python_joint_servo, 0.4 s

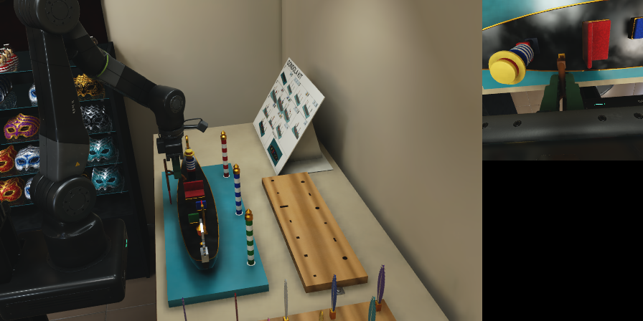R joints -41 17 115 0 48 41, 339 154 121, 0 0 -100, -1 -100 0, 8. Torso joints 477. Base. Camera 353 -1007 805, 13 86 -50, 98 -18 -5
arm.servo_j([-0.707, 0.294, 2.010, 0.005, 0.834, 0.714])
arm.gripper.move(0.008)
torso.move(0.477)
base.move(0.000, 0.000, 0.000)

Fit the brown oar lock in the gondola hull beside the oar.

arm.servo_j([-0.708, 0.316, 2.021, 0.005, 0.801, 0.714])
arm.gripper.move(0.000)
